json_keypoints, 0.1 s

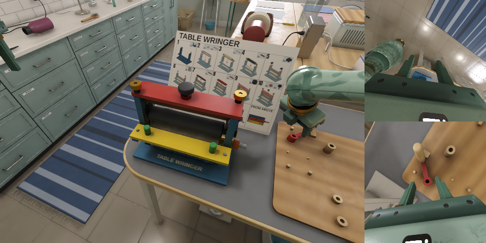R 612 -318 75, 22 -39 -90, -87 -49 0, 50. L 496 464 286, -1 1 -100, 100 5 0, 54. Base. Head 7 45. Camera 179 10 497, 70 8 -71, 12 -99 0
{"right": {"points": [586.4, -271.7, 182.5, 643.0, -300.7, 74.9, 581.8, -335.2, 74.9]}, "left": {"points": [496.9, 462.5, 406.3, 533.1, 465.4, 286.1, 459.5, 461.7, 286.5]}, "base": [0.0, 0.0, 0.000], "head": [0.117, 0.791]}

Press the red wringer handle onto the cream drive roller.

{"right": {"points": [579.3, -258.7, 175.3, 638.1, -292.6, 70.3, 576.9, -327.0, 70.6]}, "left": {"points": [496.9, 462.5, 406.4, 533.1, 465.3, 286.2, 459.4, 461.6, 286.5]}, "base": [0.0, 0.1, 0.000], "head": [0.118, 0.791]}
